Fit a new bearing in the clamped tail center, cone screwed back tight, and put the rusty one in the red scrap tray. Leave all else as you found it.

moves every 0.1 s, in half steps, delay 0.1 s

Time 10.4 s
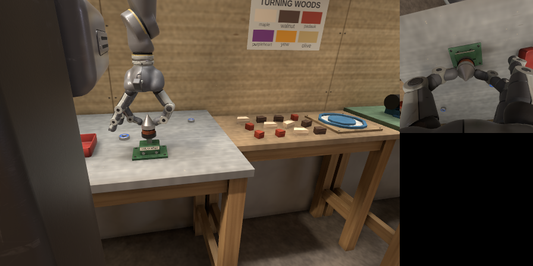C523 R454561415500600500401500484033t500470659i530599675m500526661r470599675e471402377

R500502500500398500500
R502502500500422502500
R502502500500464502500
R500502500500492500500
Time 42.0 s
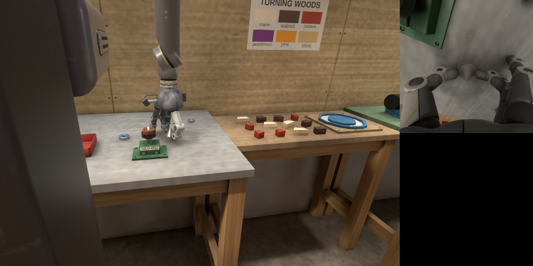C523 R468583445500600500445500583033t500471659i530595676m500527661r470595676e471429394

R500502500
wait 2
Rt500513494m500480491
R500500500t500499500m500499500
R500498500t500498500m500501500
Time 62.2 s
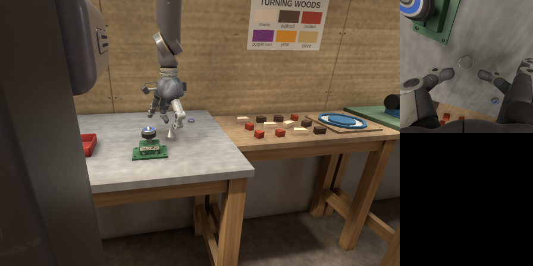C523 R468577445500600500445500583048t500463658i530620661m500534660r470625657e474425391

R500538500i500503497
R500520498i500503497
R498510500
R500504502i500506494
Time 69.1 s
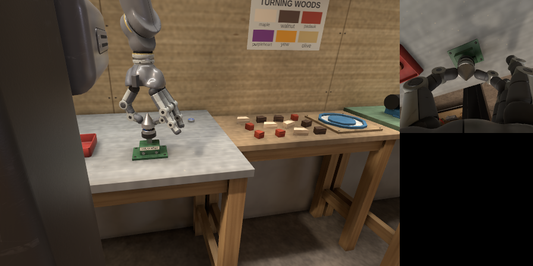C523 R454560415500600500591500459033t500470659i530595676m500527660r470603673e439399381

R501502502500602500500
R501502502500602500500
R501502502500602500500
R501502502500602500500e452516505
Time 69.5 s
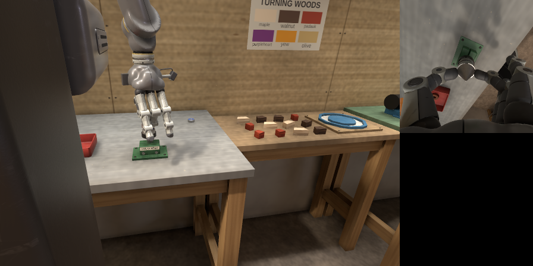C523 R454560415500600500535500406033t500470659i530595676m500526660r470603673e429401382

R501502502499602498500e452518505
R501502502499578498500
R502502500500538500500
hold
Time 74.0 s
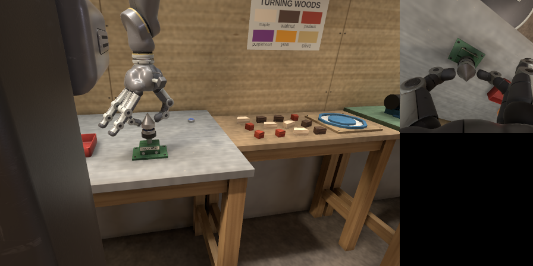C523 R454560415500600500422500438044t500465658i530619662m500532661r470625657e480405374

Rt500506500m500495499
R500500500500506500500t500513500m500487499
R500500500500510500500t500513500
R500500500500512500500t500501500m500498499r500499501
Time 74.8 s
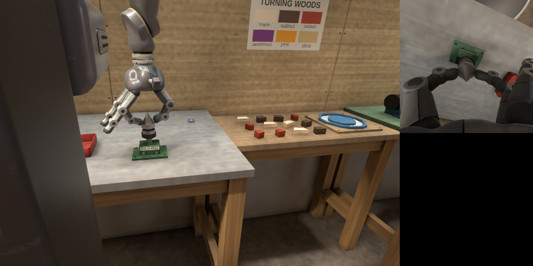C523 R454560415500600500407500465032t500471658i530620661m500526659r470619662e477404375

R500500500500598500500t500506498i500493505m500491497r500495503
R500500500500602500500i500493506m500490496r500495504
R500502500500604500500t500507497i500495504m500489496r500494504
R500502500500604500500i500496502r500495504
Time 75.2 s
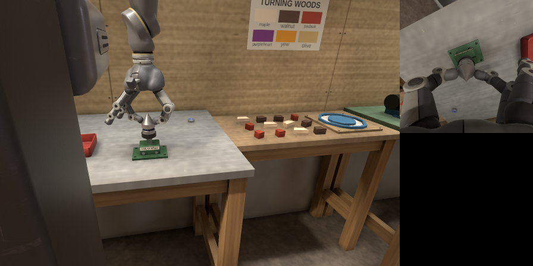C523 R454560415500600500409500540032t500471658i530614666m500526660r470614666e470401377

R500502500500604500500t500508497i500500499m500488495r500496503
R500502500500604500500i500498501m500487495r500496502
R500502500500604500500t500509496i500496503m500486494r500498501
R500502502500604500500i500494504r500497501
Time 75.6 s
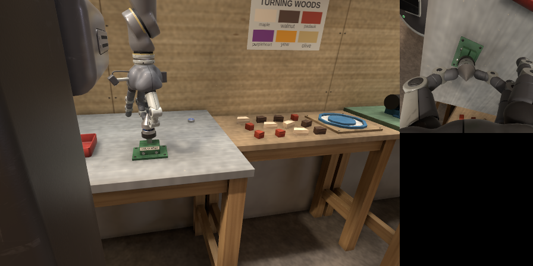C523 R455560415500600500466500594031t500471658i530611667m500526660r470608669e462400378

R500502502500602500500t500510495i500494503m500485493r500497502
R500502502500602500500
R500502502500604498500t500511495i500497502m500484493r500497502
R500502502500604498500i500498502m500483492r500497502
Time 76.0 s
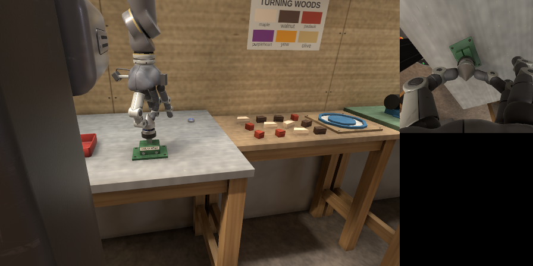C523 R455560415500600500544500590031t500471658i530605671m500526660r470605671e454399379

R500502502500604500500
R500502502500602500500t500513494i500497502m500481491r500497502
R500502502500602500500
R500502502500604498500i500498501m500480491r500497501e470502505
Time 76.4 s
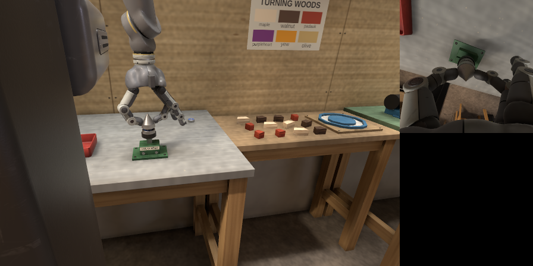C523 R455560415499600500595501530031t500471658i530602673m500526660r470602673e447399380

R501502502500604498500
R501502502500604500500t500514493i500497501m500479489r500497501
R501502502500604500500t500515493i500497501m500478489r500497502
R501502502498604500500t500515492i500496502r500496502
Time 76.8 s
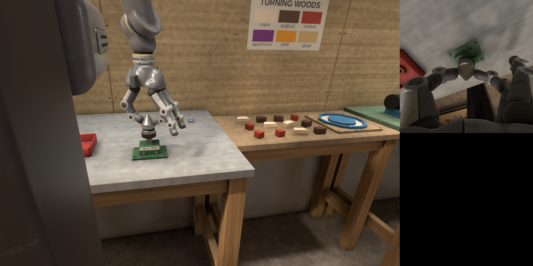C523 R454560415500600500588501452031t500471658i530599674m500526660r470599674e440399381

R501502502498602500500i500496502
R501502502500602498500
R502502500500604498500
R502502500500604500500
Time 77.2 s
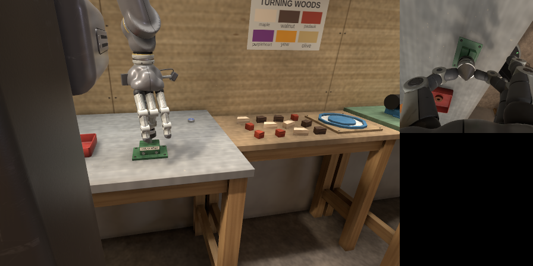C523 R454560415500600500526500403031t500471658i530596676m500526660r470596676e429401382

R502502500500596500500
R502502500498560500500
hold
R502502500
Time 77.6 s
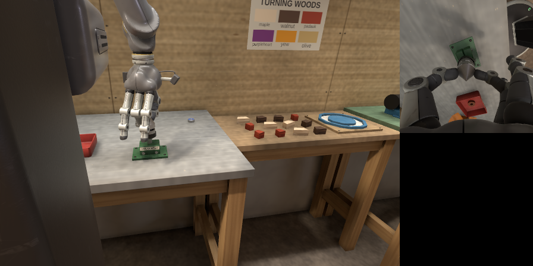C523 R454560415500600500479500402031t500471658i530596676m500526660r470596676e421404383

hold
R500500500500500500500
hold
hold
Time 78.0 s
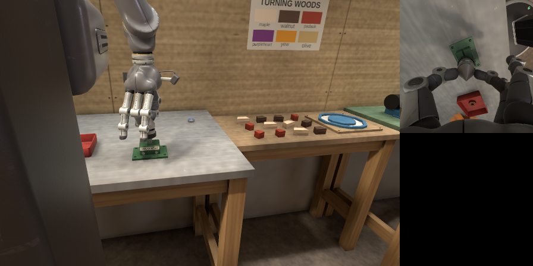C523 R454560415500600500479500402031t500471658i530596676m500526660r470596676e421404383

Ri500499500m500477488r500499500
R500500500500500500500
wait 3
Rt500514493m500478489
R502500500500494500500t500507497m500489496
R502502500500490500500t500499500m500499500
R502502500500486500500t500498500m500502500
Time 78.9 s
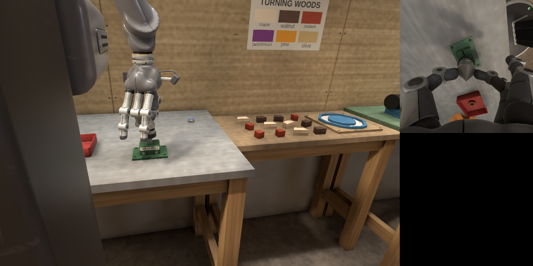C523 R454560415500600500481500402031t500471658i530594676m500526660r470595676e421404383

R502502500500480500500t500497500m500503500
R502500500500464500500t500495500m500505500
R502500500500444500500t500495500i500510495m500506500r500510495
R500500498500420500500i500517491m500504500r500520489
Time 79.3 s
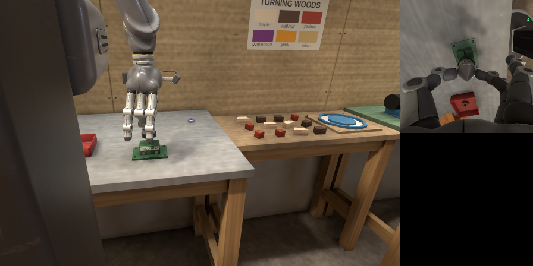C523 R455561415500600500504500400038t500468658i530595676m500530661r470595676e425403383

R500500500500404502500t500498500i500517491
R500500500500398502500i500516489r500515490
R500500500500396500500i500514490r500512491
R500498500502396500500i500511491r500510492
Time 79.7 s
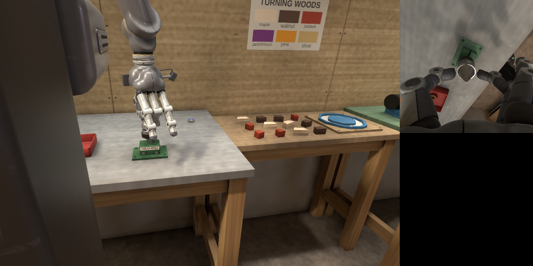C523 R455561415500600500571499429044t500465658i530615665m500533661r470616664e435400382

R500498500500398502500
R502500500500398502500i500502498
R500502502500398500500r500502499e546498496
R500500500500398500500i500503497
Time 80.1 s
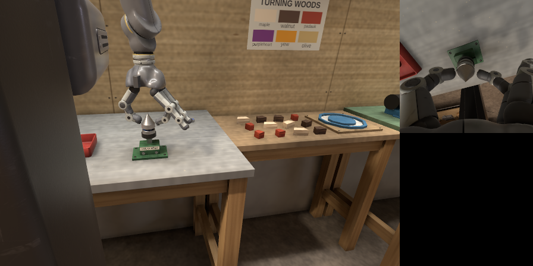C523 R455561415500600500600500502044t500465658i530621660m500533661r470624658e444399381

R500498500500396500500i500505496
R500500500500396502500
R500500500500398502500i500504496
R500500500500398500500i500501499
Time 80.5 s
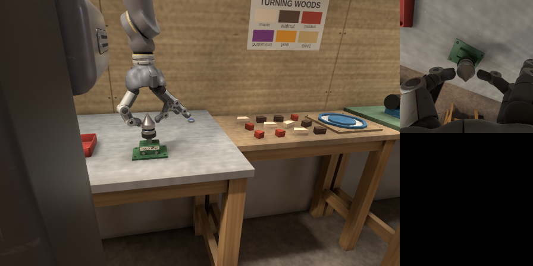C523 R455561415500600500567500574044t500465658i530624657m500533661r470625657e453399380

R500500498500398500500
R498500500500398500500
R500500500500398500500
R500500500500398500500
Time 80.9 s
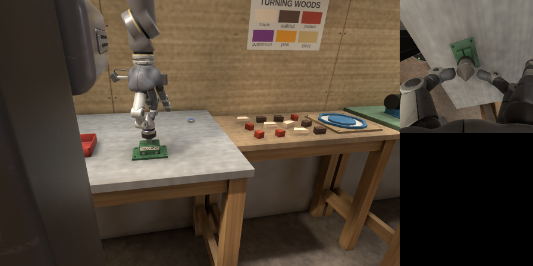C523 R454560415500600500493500600044t500465658i530625657m500533661r470625657e459400379

R500500500500398500500
R500500500498396500500
R498500500498396500500
R500500500500398500500
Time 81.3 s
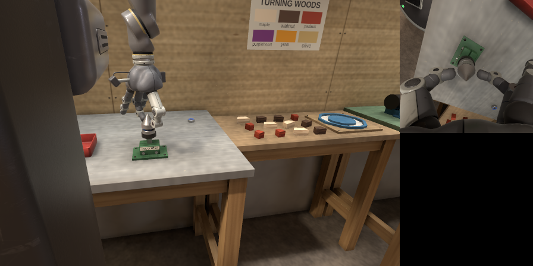C523 R454561415500600500423500564044t500465658i530625657m500533661r470625657e467401378

R500500498500398502500
R500500498500398502500
R500500500500396500500
R500500500500396500500
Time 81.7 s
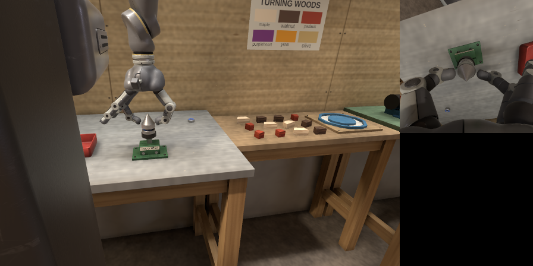C523 R454560415500600500400500500044t500465658i530625657m500533661r470625657e474403376

R498500500500404500500
R500500500500442500500
hold
hold
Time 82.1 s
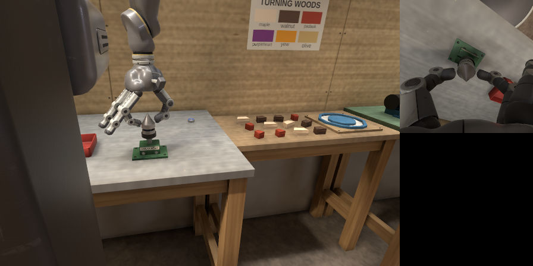C523 R454561415500600500422500437044t500465658i530625657m500533661r470625657e480405375

hold
R500500500500504500500t500506500m500495500
R500500500500508500500t500514500m500487500
R500500500500512500500e504502499
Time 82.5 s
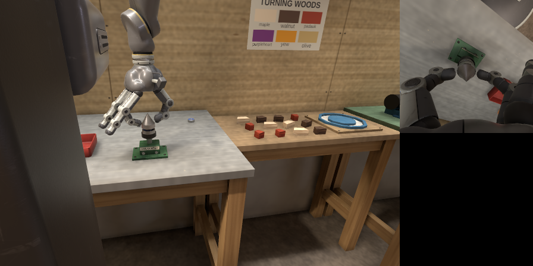C523 R454561415500600500420500439039t500468658i530625657m500530661r470625657e479405375

R500500500500518500500t500501499m500498498
R500502500500536500500t500501497i500496503m500494496r500497502
R498504500500558500500i500494505m500494495r500495504
R498500500500580500500t500505498i500493506m500491497r500493505
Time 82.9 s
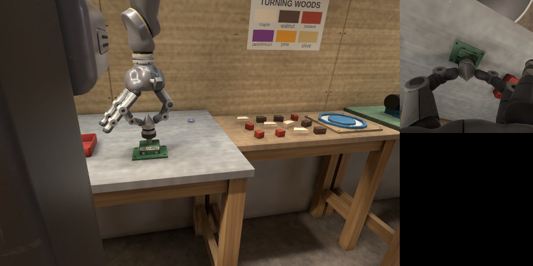C523 R454561415500600500409500459033t500471658i530622659m500527660r470623659e478404375

R500500500500596500500t500506498i500493505r500494505
R500500500500604500500t500507498i500493505m500491497r500494505
R500500502500604500500t500507497i500494504m500490496r500495504
R500500502500604500500i500496503m500489496r500494504
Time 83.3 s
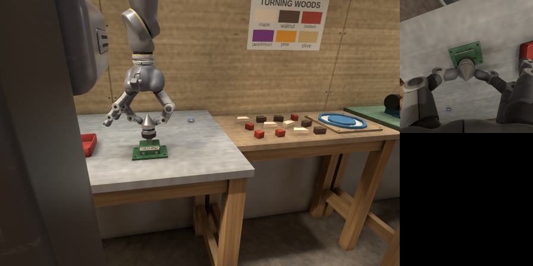C523 R454561415500600500405500531033t500471658i530614665m500527660r470616664e470402377

R500500502500604500500t500508496i500496503m500488495r500495503
R500500502500602500500r500496503
R500500502500602498500t500509496i500497502m500487495r500497502
R501500502500604498500t500510496i500497502m500486494r500497502
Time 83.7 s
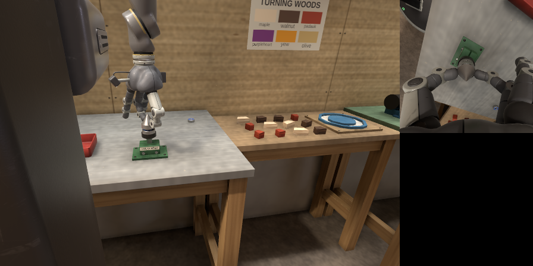C523 R454561415500600500456500590033t500470658i530610668m500526660r470610668e461400379

R501500502500604500500i500497502r500496502
R502500500500604500500t500511495i500497502m500485493
R502502500500604500500i500497502m500484493r500497502
R500502500500604498500
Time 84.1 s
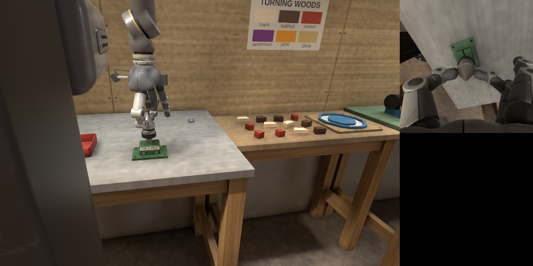C523 R455561415500600500535500594032t500470658i530607670m500526660r470606670e454399380

R500500500500602498500t500512494i500497502m500483492r500497502e470500505
R502502500500602500500
R502502500500604500500t500513494i500497501m500481491r500496502
R502502500500604500500
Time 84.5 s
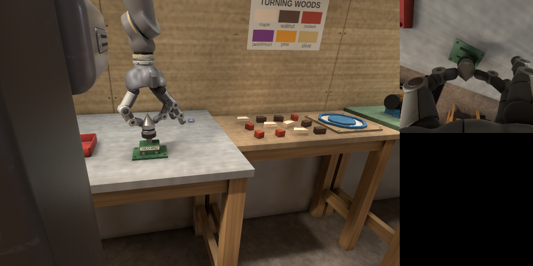C523 R455561415499600500592500540032t500470658i530604672m500526660r470604672e448399381

R500502500500604498500t500514493i500497501m500480490r500496502
R500502500499604498500t500515493i500497502m500479490
R500502500498604500500i500496502m500479489r500497502
R502502500500602500500
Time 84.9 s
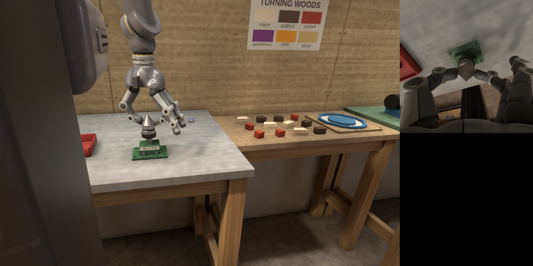C523 R455561415500600500595500470032t500470658i530601673m500526660r470600674e441400382

R502502500500602500500t500516492i500497501m500477488r500497501
R502502500498604500500
R502502500498604500500i500498501r500497501
R502502500500604498500e452514503
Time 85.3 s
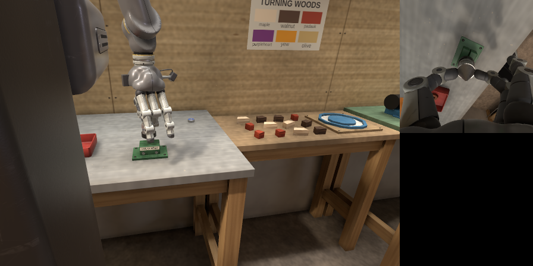C523 R454561415500600500536500407032t500471658i530596675m500527661r470596675e428402383

R500502500500596498500
R502502500500558500500
R502502500498520500500
hold
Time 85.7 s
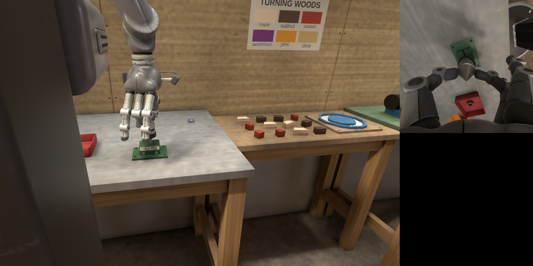C523 R454561415500600500480500402032t500471659i530595676m500527661r470595676e422404383

R502502500500498500500
hold
hold
R502502500500494500500t500512494m500482492
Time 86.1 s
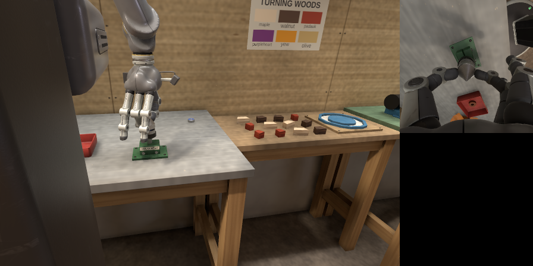C523 R454561415500600500479500402032t500471659i530595676m500527661r470595676e422404383

R502502500500490500500t500504498m500493498
R502502500500486500500t500499500m500501500
R502502500500480500500t500498500m500502500
R502502500500462500500t500496500m500504500
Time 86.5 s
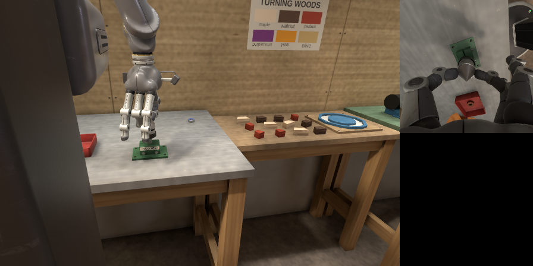C523 R454561415500600500486500401033t500471658i530595676m500527661r470595676e423403383

R500500498500440502500t500494500m500505500
R500500498500418500500i500514492r500514493
R500500498500402500500t500497500i500517491r500520489
R500500500500398500500i500517490r500522486e550490497
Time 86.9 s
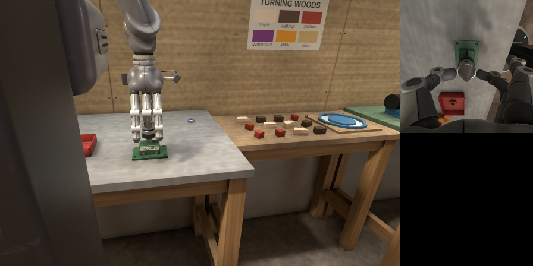C523 R455561415500600500537500407043t500466658i530602673m500532661r470602673e431401383

R500500500500398500500i500515490r500515489
R500500500500396500500i500513490r500511492
R500500500500396502500m500499499
R500500500498396501500r500504497
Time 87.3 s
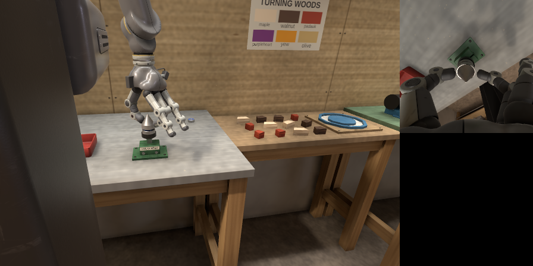C523 R455561415500600500593500463044t500465658i530621660m500533661r470622659e441400382

R502500500500396500500i500503498r500502498
R500500500500398500500
R498500500500398500500
R498500500500398502500
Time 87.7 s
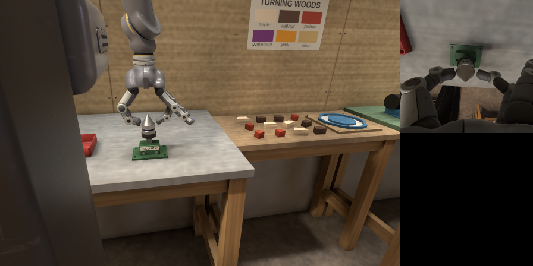C523 R455561415500600500591500541043t500465658i530624657m500532660r470621660e448399381

R500500500500398502500i500501499r500503497e543500493
R502500500500398500500r500503497
R500500500500396500500r500503497
R498500500500398500500i500502498r500503497
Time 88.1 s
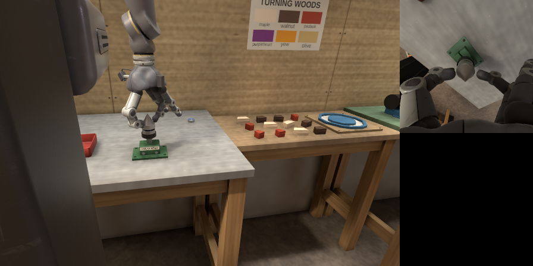C523 R455561415500600500533500594043t500465658i530623658m500532660r470619662e456400380

R500500500500398500500r500503497
R500500498500396500500r500503497
R500500500500398500500e543506492
R498500500498398500500
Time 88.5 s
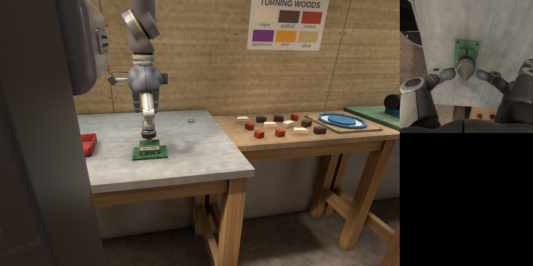C523 R454561415500600500455500589043t500465658i530623659m500532660r470616664e464401378

R500500500500398500500
R500500500500396500500
R500500500500396500500
R500500500500398500500r500506495
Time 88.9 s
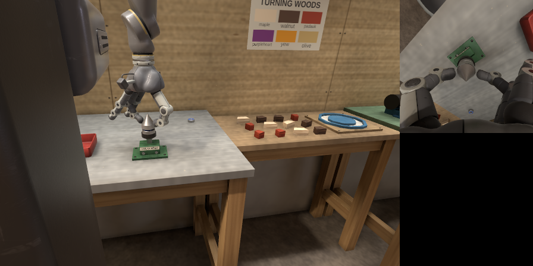C523 R454561415500600500404500529043t500465658i530623659m500532660r470616665e472402377

R500500500500398500500
R500500500500396500500
R500500498500404500500r500505496
R500500500500442500500r500505496
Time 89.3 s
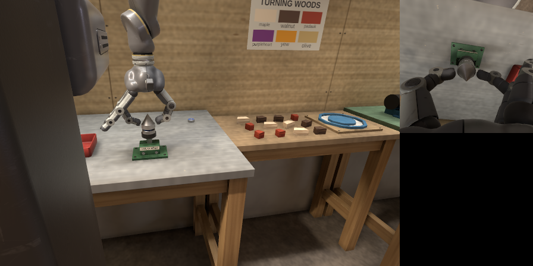C523 R454561415500600500412500452043t500465658i530623659m500532660r470618663e479405375

R500498500500480500500r500505496
Rr500504496
R500500500
Rt500506499i500502498m500496500
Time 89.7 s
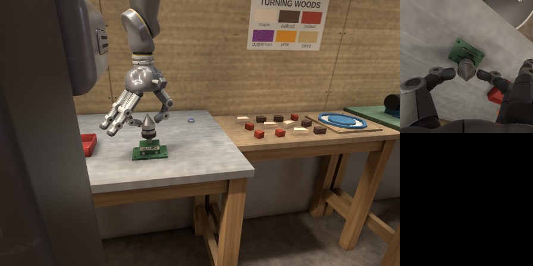C523 R454561415500600500422500437043t500465658i530623659m500532660r470622659e480405375

R500500500500506500500t500514499m500488500
R500500500500510500500t500513500m500488500
R500500500500512500500t500500499m500499499
R500504500500518500500t500501497i500501499m500495496r500502498
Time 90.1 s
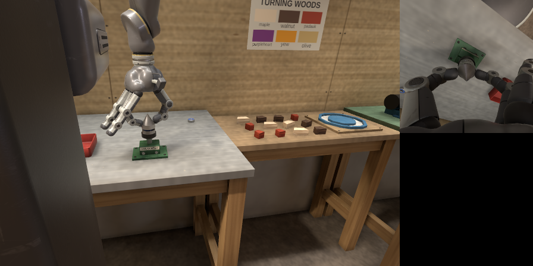C523 R455560415500600500419500441033t500472660i530622660m500528662r470621661e479405375

R498504500500536500500t500504497i500499501m500491496r500500499
R500500500500558500500i500498502m500492497r500499501e491498504
R500500500500580500500t500505498i500498502
R500502502500596500500t500506498i500498502m500491497r500501499
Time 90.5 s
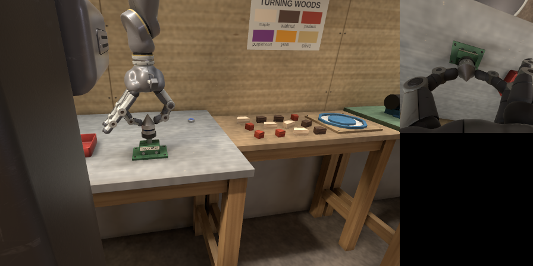C523 R454561415500600500404500473033t500471658i530620661m500527660r470617663e476404376

R500502502500602500500i500498502m500490496
R500502502500604500500t500507497i500498501m500489496r500499501
R500502502500604500500i500498501r500496503
R500502502500604500500t500508497i500499501m500488496
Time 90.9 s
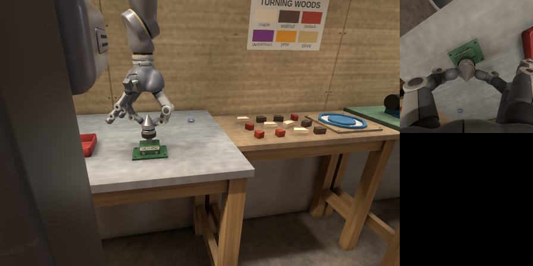C523 R454561415500600500413500549033t500471658i530615665m500527660r470618663e468401378

R500502502500604500500m500487495r500498502
R501502502500604500500t500509496i500503498m500486494r500497502
R501502502500604500500
R501502502500604500500t500510496i500499500m500485494
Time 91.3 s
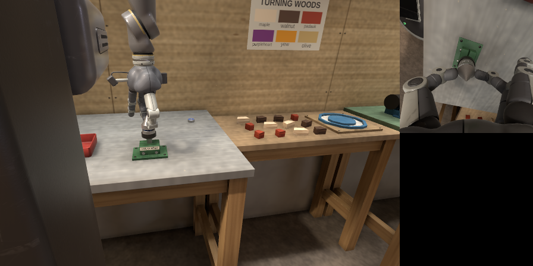C523 R454561415500600500475500597033t500471658i530615665m500527660r470614666e460400379

R501502502500604500500t500510495i500499501m500484493r500496502
R501502502500604498500
R501502502500604498500t500512495i500495503m500483493r500495503
R502502500500604500500t500512494i500497502m500483492r500493504
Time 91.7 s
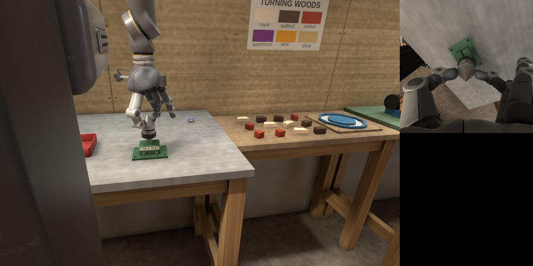C523 R455561415500600499553500585033t500470658i530614666m500527660r470609669e452399380

R502502500502604500500t500513494i500497502m500482492
R502502500500604498500i500495503m500481491r500494503
R502502500500604498500
R502502500500604500500t500514493m500480490r500497502
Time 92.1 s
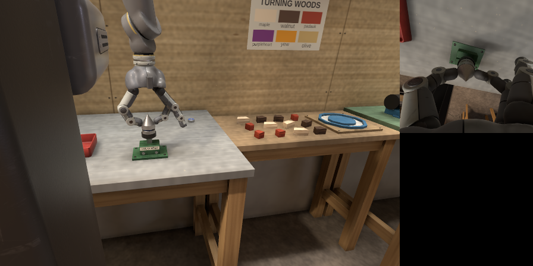C523 R455561415500600500598500521033t500470658i530608670m500527660r470602673e445399381

R502502500500604500500t500515493i500495502m500479490r500497502e466504504
R500502500499604498500i500495503m500478489r500497502
R500502500499604498500t500516492i500494503r500497501
R502502500500604500500i500494503m500477488r500497501e462508505
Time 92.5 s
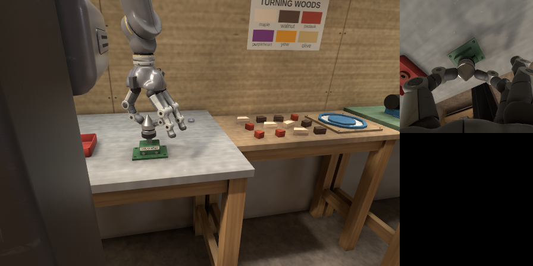C523 R454561415500600500583500444033t500470658i530602673m500527660r470599675e436400382

R502502500500604500500
R502502500498604500500i500496502r500498501e454512506
R500502500498604500500
R500502500500596498500
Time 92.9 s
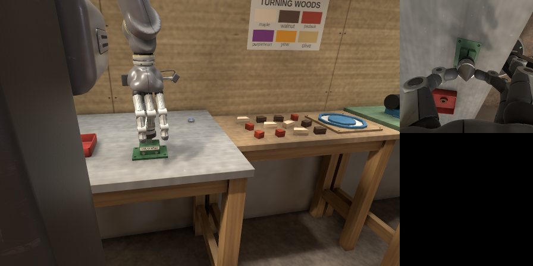C523 R454561415500600500516500401033t500470658i530597676m500527660r470596676e427403383

R500502500500560498500
R502502500500520500500
hold
hold
